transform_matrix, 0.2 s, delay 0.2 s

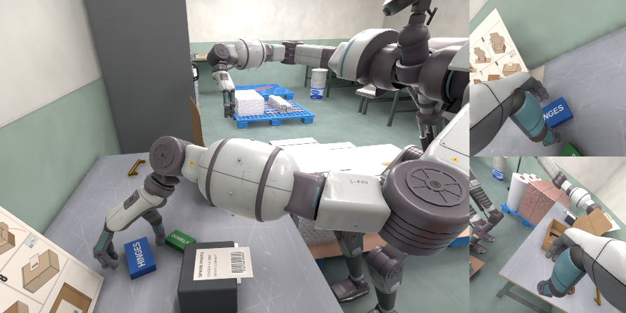R 544 -488 179, 0 -1 -100, 17 99 -1, 61, tips 21 17 153, 30 99 154, 6 99 154. L 967 66 37, 0 0 -100, -99 -15 0, 86, tips 22 -5 153, 30 -111 155, 6 -112 155. Base. Camera 892 564 496, -30 -84 -44, -94 34 -2
right matrix: -0.986 0.168 0.001 0.544 0.168 0.986 -0.006 -0.488 -0.002 -0.006 -1.000 0.179; gripper: 0.061; thumb: 0.021 0.017 0.153; index: 0.030 0.099 0.154; middle: 0.006 0.099 0.154
left matrix: 0.151 -0.989 0.000 0.967 -0.989 -0.151 -0.001 0.066 0.001 0.000 -1.000 0.037; gripper: 0.086; thumb: 0.022 -0.005 0.153; index: 0.030 -0.111 0.155; middle: 0.006 -0.112 0.155
base: 0.000 0.000 0.000

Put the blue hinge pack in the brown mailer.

right matrix: -0.986 0.168 0.001 0.545 0.168 0.986 -0.006 -0.488 -0.002 -0.006 -1.000 0.179; thumb: 0.022 0.017 0.153; middle: 0.006 0.098 0.154
left matrix: 0.151 -0.989 0.000 0.967 -0.989 -0.151 -0.002 0.066 0.002 0.000 -1.000 0.025; gripper: 0.074; thumb: 0.022 -0.010 0.153; index: 0.030 -0.104 0.155; middle: 0.006 -0.104 0.155
